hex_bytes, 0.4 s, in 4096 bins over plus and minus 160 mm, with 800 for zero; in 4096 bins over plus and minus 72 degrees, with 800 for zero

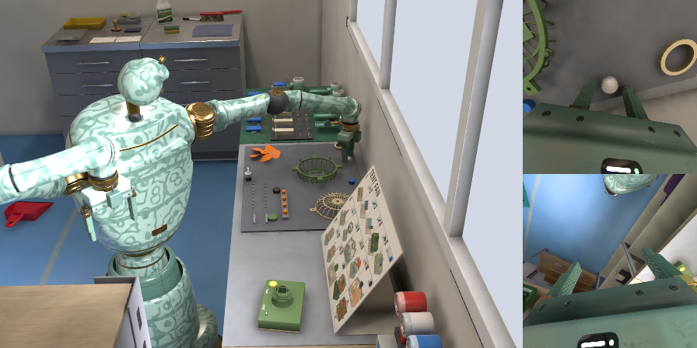R -404 835 1196, 0 100 0, 72 0 69, 110. L 300 1085 1976, 0 100 1, 50 -1 86, 48. Base. Camera 1113, -2 50 86, 100 3 0

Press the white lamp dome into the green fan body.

8008008008008008000008007FC845800800800900800800800
